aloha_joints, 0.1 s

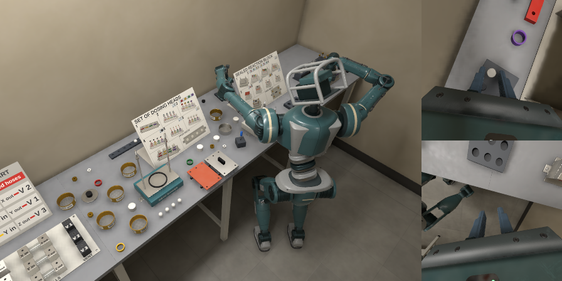R joints 119 55 -96 110 112 -101 -9, 400 -238 1005, 0 0 -100, 91 -42 0, 27. L joints 99 33 -120 42 -46 59 134, 685 311 861, 34 -32 -88, -69 -73 0, 30. Torso joints 282. Base. Camera -1059 615 2094, 70 -7 -71, -10 -99 0
[1.732, 0.580, -2.091, 0.737, -0.808, 1.027, 2.343, 0.27, 2.079, 0.954, -1.683, 1.915, 1.951, -1.761, -0.154, 0.25, 0.282, 0.000, 0.000, 0.000]

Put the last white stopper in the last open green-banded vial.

[1.712, 0.581, -2.092, 0.743, -0.810, 1.001, 2.347, 0.27, 2.079, 0.954, -1.683, 1.916, 1.950, -1.761, -0.154, 0.25, 0.282, 0.000, 0.000, -0.001]
